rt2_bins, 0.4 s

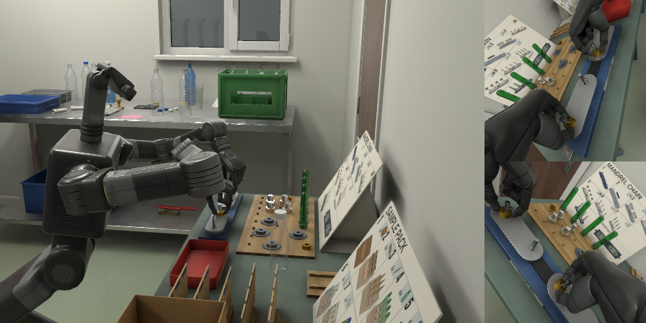R 436 1 895, 0 -1 -100, 100 9 0, 10, tips 16 29 124, 15 62 125, 6 45 63, -10 43 56, -22 42 51. L 489 200 895, 1 0 -100, -57 82 0, 8, tips 16 -32 124, 16 -64 125, 7 -45 63, -10 -43 56, -22 -41 51. Base. Camera 311 -1473 1475, 13 95 -27, 99 -13 1

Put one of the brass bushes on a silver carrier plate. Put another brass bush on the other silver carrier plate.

0 128 128 129 128 128 128 222 127 116 131 127 140 131 128 128 128 128 128 128 128 128 128 128 127 128 128 128 128 226 127 141 132 126 114 132 128 128 128 128 128 128 128 128 128 128 128 128
